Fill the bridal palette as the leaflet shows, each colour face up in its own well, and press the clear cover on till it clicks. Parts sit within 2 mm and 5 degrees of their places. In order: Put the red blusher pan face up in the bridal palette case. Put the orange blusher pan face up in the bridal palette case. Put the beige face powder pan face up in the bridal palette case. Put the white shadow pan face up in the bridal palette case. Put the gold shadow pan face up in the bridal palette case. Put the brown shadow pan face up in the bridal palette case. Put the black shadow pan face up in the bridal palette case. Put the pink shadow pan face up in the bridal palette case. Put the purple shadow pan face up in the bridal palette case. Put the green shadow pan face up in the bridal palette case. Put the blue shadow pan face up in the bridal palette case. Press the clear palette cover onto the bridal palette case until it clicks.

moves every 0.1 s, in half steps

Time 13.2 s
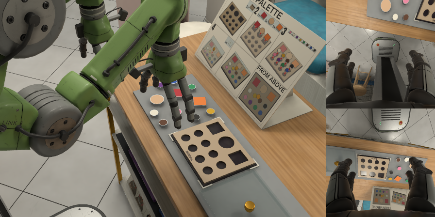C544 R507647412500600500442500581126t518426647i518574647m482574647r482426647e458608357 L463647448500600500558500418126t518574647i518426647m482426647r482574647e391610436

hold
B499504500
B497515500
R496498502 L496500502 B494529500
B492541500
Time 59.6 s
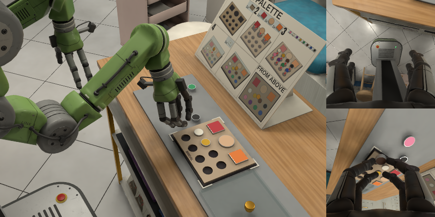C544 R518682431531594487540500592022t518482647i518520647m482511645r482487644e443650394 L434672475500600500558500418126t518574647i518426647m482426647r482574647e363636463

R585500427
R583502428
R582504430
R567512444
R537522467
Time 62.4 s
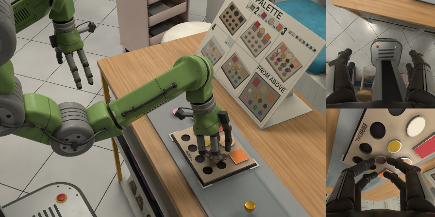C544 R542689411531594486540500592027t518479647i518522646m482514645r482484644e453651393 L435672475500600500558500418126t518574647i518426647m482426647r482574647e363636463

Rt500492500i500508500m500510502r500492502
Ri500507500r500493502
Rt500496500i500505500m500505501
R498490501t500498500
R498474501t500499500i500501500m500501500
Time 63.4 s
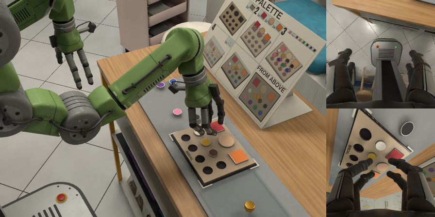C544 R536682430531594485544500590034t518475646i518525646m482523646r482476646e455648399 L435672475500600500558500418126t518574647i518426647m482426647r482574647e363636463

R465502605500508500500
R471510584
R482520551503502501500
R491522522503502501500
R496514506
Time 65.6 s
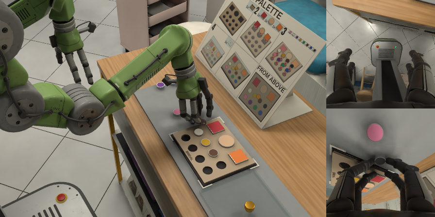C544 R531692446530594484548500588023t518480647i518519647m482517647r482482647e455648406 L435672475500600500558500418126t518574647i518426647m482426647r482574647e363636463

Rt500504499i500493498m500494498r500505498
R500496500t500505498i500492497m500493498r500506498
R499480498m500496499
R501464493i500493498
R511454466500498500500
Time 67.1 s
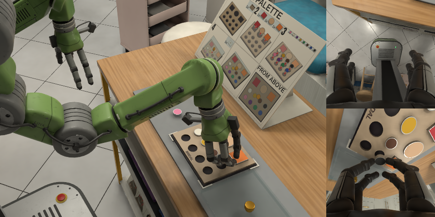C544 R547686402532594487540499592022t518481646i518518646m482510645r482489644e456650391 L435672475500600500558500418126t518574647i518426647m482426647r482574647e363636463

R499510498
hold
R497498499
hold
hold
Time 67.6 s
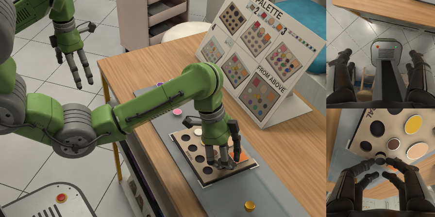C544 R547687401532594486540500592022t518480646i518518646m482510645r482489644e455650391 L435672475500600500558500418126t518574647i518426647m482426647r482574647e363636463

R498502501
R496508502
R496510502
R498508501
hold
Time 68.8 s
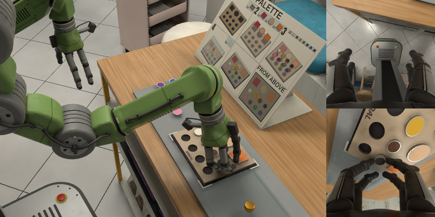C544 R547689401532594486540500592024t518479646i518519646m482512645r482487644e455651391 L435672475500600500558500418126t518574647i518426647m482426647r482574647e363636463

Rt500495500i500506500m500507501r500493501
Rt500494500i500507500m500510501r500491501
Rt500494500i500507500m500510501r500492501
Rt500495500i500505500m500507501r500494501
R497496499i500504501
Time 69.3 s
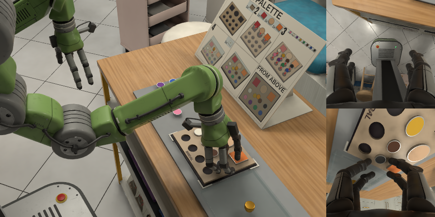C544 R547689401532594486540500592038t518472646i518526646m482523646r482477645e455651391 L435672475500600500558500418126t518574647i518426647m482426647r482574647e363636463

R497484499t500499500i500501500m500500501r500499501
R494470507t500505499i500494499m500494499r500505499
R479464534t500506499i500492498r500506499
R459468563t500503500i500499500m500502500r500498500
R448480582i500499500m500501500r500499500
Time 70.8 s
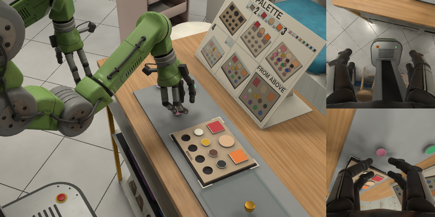C544 R518685451532594486540500592034t518475646i518525647m482524646r482475646e449649405 L434672475500600500558500418126t518574647i518426647m482426647r482574647e363636463

R497508499
R499502498
hold
hold
hold
R499512498
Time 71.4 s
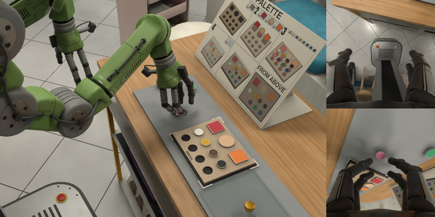C544 R517687452531594487539500592034t518475646i518525647m482524646r482475646e449650405 L434672475500600500558500418126t518574647i518426647m482426647r482574647e363636463

R500526500
R500526500
R500518500
R499508498
hold
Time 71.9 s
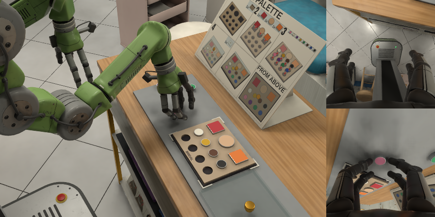C544 R518692452531594487539500592034t518475646i518525647m482524646r482475646e448651404 L435672475500600500558500418126t518574647i518426647m482426647r482574647e363636463

hold
hold
Rt500505500i500495500m500495500r500505500
hold
Rt500505500i500495500m500495500r500505500
Rt500505500i500495500m500495500r500505500
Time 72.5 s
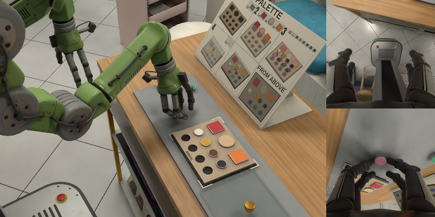C544 R518692452531594487539500592025t518480647i518521647m482520646r482480646e448651404 L435672475500600500558500418126t518574647i518426647m482426647r482574647e363636463

Rt500502499i500496499m500497499r500503499
Rt500504498i500493497m500494498r500506498
R497492499
R497480499t500506499i500493498m500495499r500505499
R503464488
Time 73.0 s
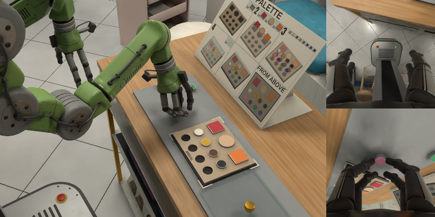C544 R517690452531594487539500592022t518481646i518519646m482513645r482486645e448651404 L435672475500600500558500418126t518574647i518426647m482426647r482574647e363636463

R508450465
R513454439
R516476417
R520496407
R520508407
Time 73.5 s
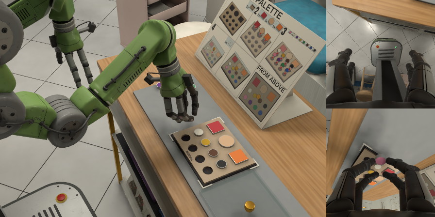C544 R521682435531594487539499592022t518482647i518520646m482512645r482488645e446650397 L434672475500600500558500418126t518574647i518426647m482426647r482574647e363636463

R515516429
R508524461
R501522484
R500512496
hold
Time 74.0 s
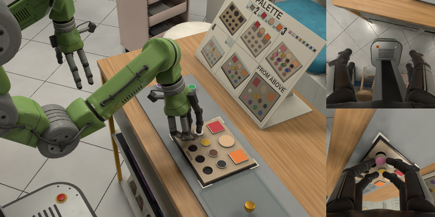C544 R523687425531594487539500592022t518482647i518520646m482512645r482488645e443653393 L435672475500600500558500418126t518574647i518426647m482426647r482574647e363636463

hold
hold
R499504498
R499508498
R499508498
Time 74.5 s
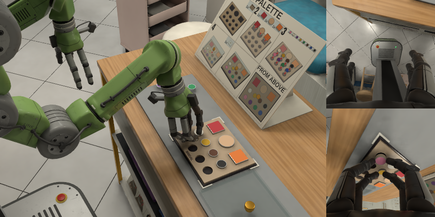C544 R524689425531594487539500592022t518482647i518520646m482512645r482488645e443653392 L435672475500600500558500418126t518574647i518426647m482426647r482574647e363636463

R497508499
hold
hold
Rt500503499i500494499
Rt500501500i500498500
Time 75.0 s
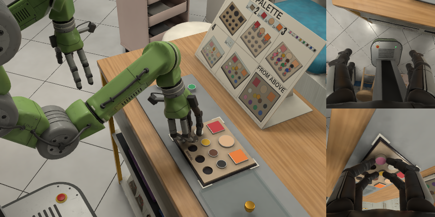C544 R523689425531594487539500592022t518482647i518520647m482512645r482488645e443653392 L435672475500600500558500418126t518574647i518426647m482426647r482574647e363636463

Rt500499500i500501500m500501500r500499500
Rt500498500m500502500r500498500
Rt500498500i500502500m500503500r500497500
Rt500497500i500503500m500503500r500497500
Rt500494500i500507500m500508501r500492501
Rt500493500i500508500m500509501r500491501
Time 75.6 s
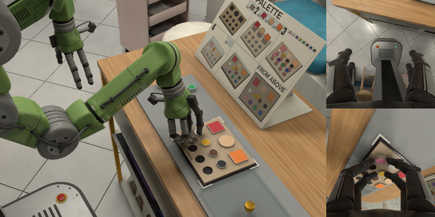C544 R523689425531594487539500592030t518477646i518523646m482517645r482482645e443653392 L435672475500600500558500418126t518574647i518426647m482426647r482574647e363636463

R500500500t500494500i500508500m500508501r500492501
Rt500496500i500506500m500505501r500495501
R500498500i500505500m500503501
R498482501t501500500i500501500m500501500r500500501
R495466509t500504499i500494499m500496499r500504499
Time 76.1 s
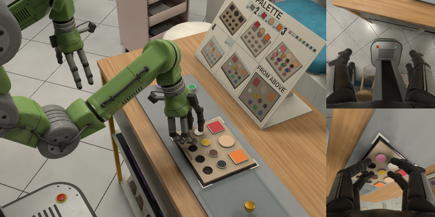C544 R523687425531594487539500592041t519473646i518530646m482524646r482476646e443653393 L435672475500600500558500418126t518574647i518426647m482426647r482574647e363636463

R484464541m500495499r500505499
R471470575t500501501i500500501m500502501r500498501
R462482598t500499501i500501501m500502501r500498501
R461494605t500499501i500500501m500504501r500496501
R460498607
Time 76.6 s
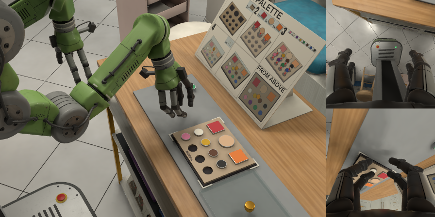C544 R516682447532594486540500592036t518475647i518526646m482524646r482476647e447650401 L435672475500600500558500418126t518574647i518426647m482426647r482574647e363636463

R460498607
R460498607
R460500607
R461502605
R464504597
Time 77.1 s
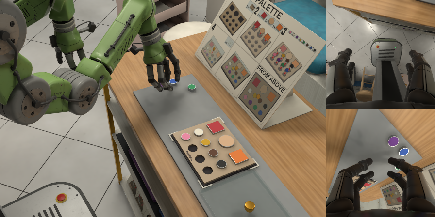C544 R506683476532594486540501592035t518475647i518525646m482525647r482475647e450645418 L434672475500600500558500418126t518574647i518426647m482426647r482574647e363636463

R474514567502500499500
R486522535
R494520512
R498508501
hold
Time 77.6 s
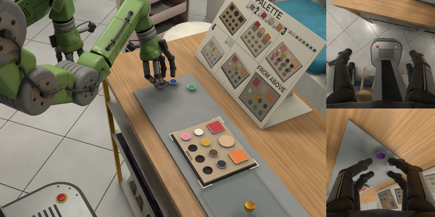C544 R503687484532594486540500592035t518475647i518525646m482525647r482475647e450644425 L434672475500600500558500418126t518574647i518426647m482426647r482574647e363636463

hold
hold
R501514497
R501528497
R501526497
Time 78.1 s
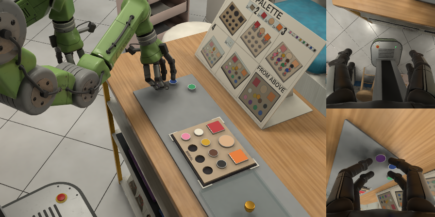C544 R503691484532594486540500592035t518475647i518525646m482525647r482475647e450645424 L434672475500600500558500418126t518574647i518426647m482426647r482574647e363636463

R499518498
R498508496
hold
hold
hold
Rt500506500i500495500m500495500r500505500
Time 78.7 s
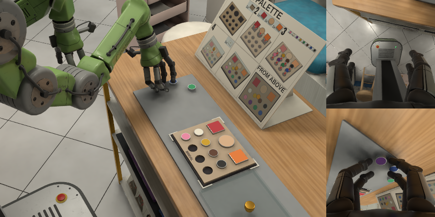C544 R503692483532594486540500592034t518475647i518525646m482525647r482475647e450646424 L434672475500600500558500418126t518574647i518426647m482426647r482574647e363636463

hold
Rt500506500i500495500m500495500r500505500
Rt500504500i500495500m500495500r500505500
Rt500502499i500498499m500498499r500502499
Rt500505498i500493498m500494498r500506498
R499490498
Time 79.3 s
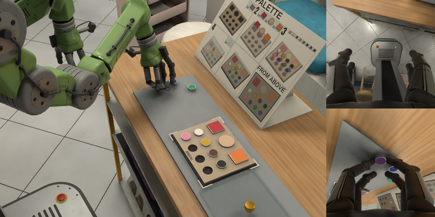C544 R503692483532594486540500592023t518481647i518520646m482517646r482483646e450646424 L434672475500600500558500418126t518574647i518426647m482426647r482574647e363636463

R499474498t500505499i500493498m500495499r500505499
R507458481r500503499
R518452449
R529460420t500505498
R536480399
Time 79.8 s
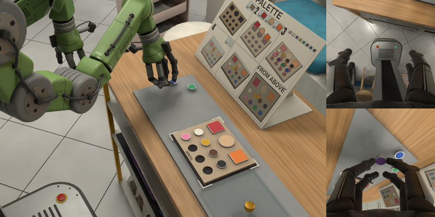C544 R507683474532594487539499592022t518482647i518520646m482512645r482488644e450646418 L434672475500600500558500418126t518574647i518426647m482426647r482574647e363636463

R541494390
R541500390
R541500390
R540500388e490508445
R540498388e489506452
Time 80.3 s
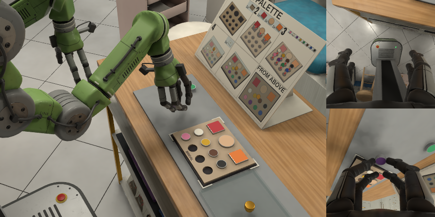C544 R517682446532594487539499592022t518482646i518520646m482512645r482488644e447650402 L435672475500600500558500418126t518574647i518426647m482426647r482574647e363636463

R539500391e488506457
R540502393e492508464
R538504394e492506468
R530514413e493508477
R517524448e492508484
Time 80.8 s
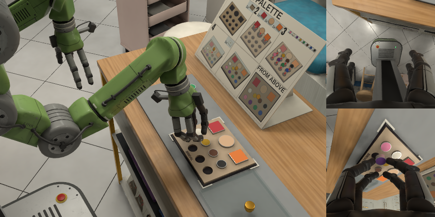C544 R527684418531594487540499592022t518482646i518520646m482512645r482488644e444652392 L435672475500600500558500418126t518574647i518426647m482426647r482574647e363636463

R507524477
R502514495
hold
hold
R497498499
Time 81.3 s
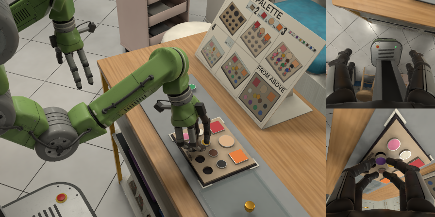C544 R528687416532594486540500592022t518482646i518520646m482512645r482488644e443653391 L435672475500600500558500418126t518574647i518426647m482426647r482574647e363636463

hold
hold
R497504499
R497508499
R497508499
R500506500
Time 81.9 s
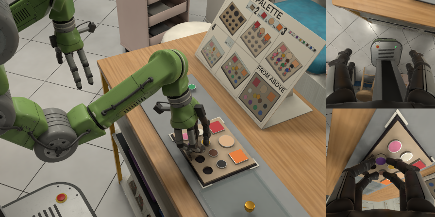C544 R528689415532594486540500592022t518482646i518520646m482512645r482488644e443654390 L435672475500600500558500418126t518574647i518426647m482426647r482574647e363636463

R500504500
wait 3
R497500499
R497502499
hold
hold
Rt500502500i500496499
Rt500499500i500499500
Ri500501500m500501500r500499500
R497502499t500498500i500502500m500502500r500498500
Rt500498500i500503500m500503500r500497500
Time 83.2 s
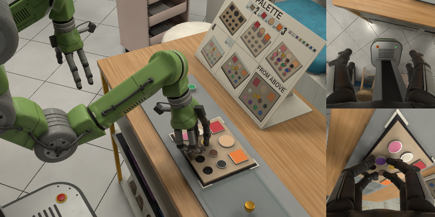C544 R528689415532594486540500592024t518481646i518520646m482513645r482487644e443654390 L435672475500600500558500418126t518574647i518426647m482426647r482574647e363636463

Rt500497500i500504500m500504500r500496500
Rt500493500i500507500m500509501r500492501
Rt500493501i500509501m500509502r500491502
Rt500493501i500508501
Ri500507501m500504501r500495501
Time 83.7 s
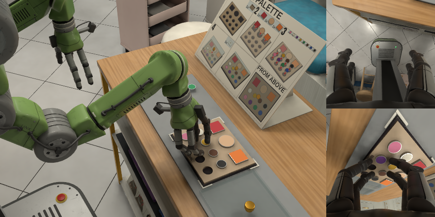C544 R528689416532594486540500592037t518474646i518527646m482523646r482477646e443654390 L434672475500600500558500418126t518574647i518426647m482426647r482574647e363636463

R497494499
R498480501t501497500i500504501m500502500
R500468520500500500500t501500500i500500501m500501500
R501464553t500505499i500494499m500495499r500505499
R500472580t500502500i500497500m500501500r500500501
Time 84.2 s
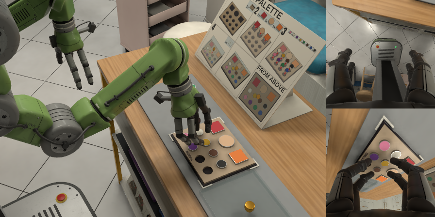C544 R528683423532594486540500592038t519474646i518528647m482523646r482477646e446652393 L435672475500600500558500418126t518574647i518426647m482426647r482574647e363636463

R500486598i500498499m500499500r500501500
R498496605t500501500i500498500m500503500r500498500
R498498605t500501500r500498500
R498498605
R498498605
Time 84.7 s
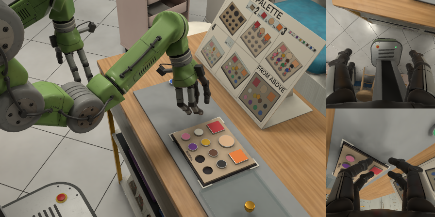C544 R528683451531594485540501592035t519475646i518526646m482525646r482475646e455648407 L435672475500600500558500418126t518574647i518426647m482426647r482574647e363636463

R498498603
R499498602
R499500602
R500504599
R499510578
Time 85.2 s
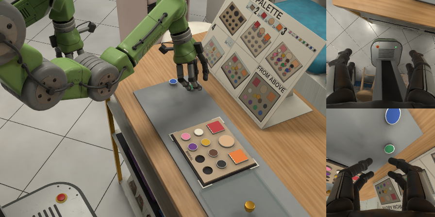C544 R529683478531594485540501592034t519475646i518525646m482525646r482475646e462639425 L435672475500600500558500418126t518574647i518426647m482426647r482574647e363636463

R499518545
R500520518
R500514504
R499506498
hold
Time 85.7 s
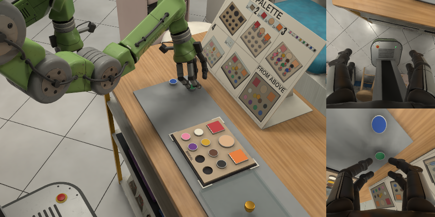C544 R529687482531594486540500592034t519475646i518525646m482525646r482475646e463637429 L434672475500600500558500418126t518574647i518426647m482426647r482574647e363636463

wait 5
R499496498
hold
R499498498
hold
R499502498
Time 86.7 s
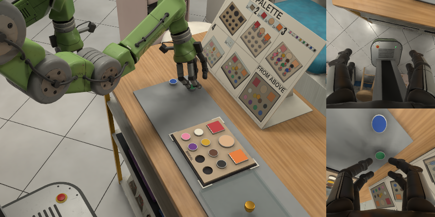C544 R529687482532594486540500592034t519475646i518525646m482525646r482475646e463638429 L434672475500600500558500418126t518574647i518426647m482426647r482574647e363636463

R498512496
R498524496
R498526496
R499518498
R499508498
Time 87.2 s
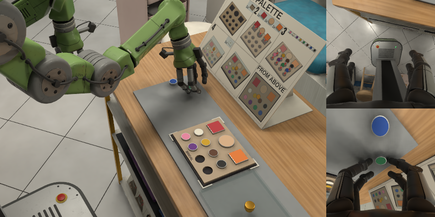C544 R529692481531594486540500592034t519475646i518525646m482525646r482475646e463639428 L435672475500600500558500418126t518574647i518426647m482426647r482574647e363636463

hold
hold
Rt500505500i500495500m500496500r500505500
hold
Rt500505500m500496500r500505500
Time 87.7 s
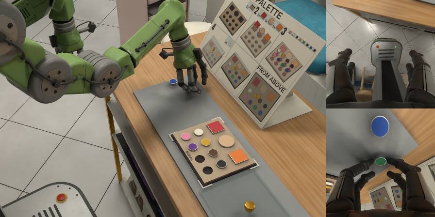C544 R529692481532594486540500592026t519479646i518522646m482522646r482479647e463639428 L434672475500600500558500418126t518574647i518426647m482426647r482574647e363636463

Rt500505500i500495500m500496500r500505500
Ri500495500m500496500r500504500
Rt499500500i500499500m500496500
Rt500502499i500496499m500498500r500503499
Rt500505498i500492497m500496498r500505498
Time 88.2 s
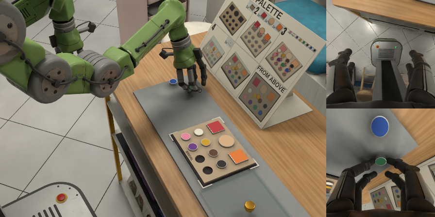C544 R529692481532594486540500592023t518481647i518521647m482518646r482484646e463639428 L434672475500600500558500418126t518574647i518426647m482426647r482574647e363636463

R499492498r500505498
R499476498t500506499m500496499r500504499
R499460485t500505499i500494499m500499500r500501500
R502448457t500504499i500495499m500501501
R504456429
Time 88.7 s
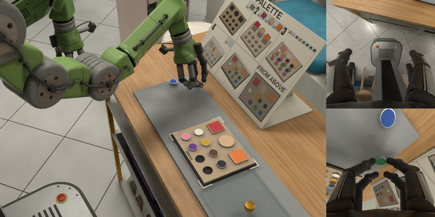C544 R529684476532594487540499592022t518482647i518520647m482515645r482488645e462640426 L434672475500600500558500418126t518574647i518426647m482426647r482574647e363636463

R505476407i500494498r500499500
R505494394
R508500390
R509500392t500505498i500493498m500499499r500501500
R507500393m500498499
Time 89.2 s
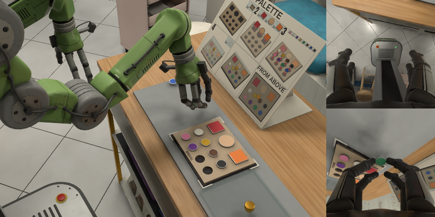C544 R531682449532594487539499592022t518482647i518520647m482515645r482487645e457647409 L435672475500600500558500418126t518574647i518426647m482426647r482574647e363636463

R504500392
R506500391
R506500391
R506500391
R505504394
